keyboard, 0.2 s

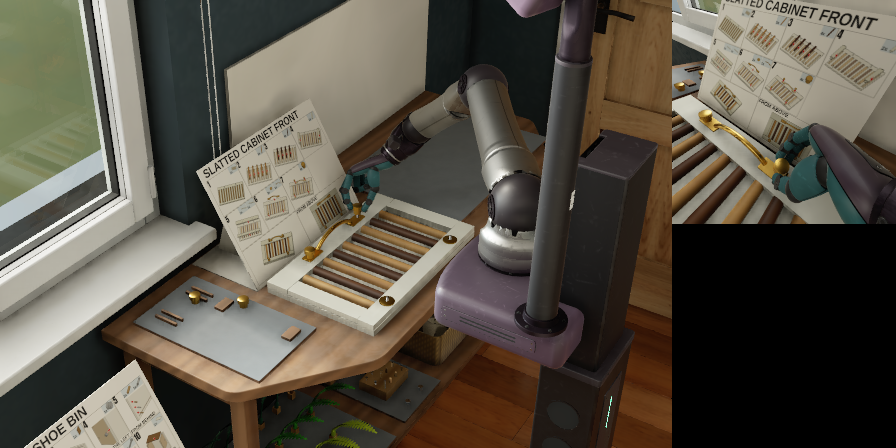R 43 1316 2072, -15 90 -42, -94 0 33, 18, tips 15 32 124, 24 64 125, 6 67 125, -10 43 56, -22 42 51. Base. Camera 1382, -1 55 83, 100 1 0

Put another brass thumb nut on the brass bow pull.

> f4 w1 x15
